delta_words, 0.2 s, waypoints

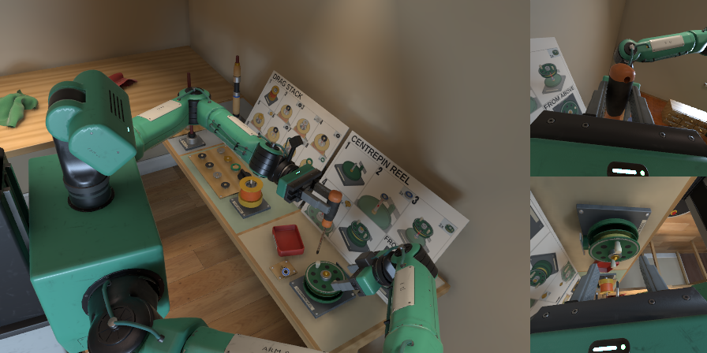R 245 832 654, -47 77 43, -67 1 -75, 60. L 194 674 738, 72 4 -69, -69 -8 -72, 33. Base. Camera 949, 4 63 77, 100 -6 0

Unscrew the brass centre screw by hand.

R left 1 away 2 tipnear 1 tipright 1 close 37 L left 8 down 12 away 31 tipnear 5 ccw 4 tipleft 15 close 33 B500500500
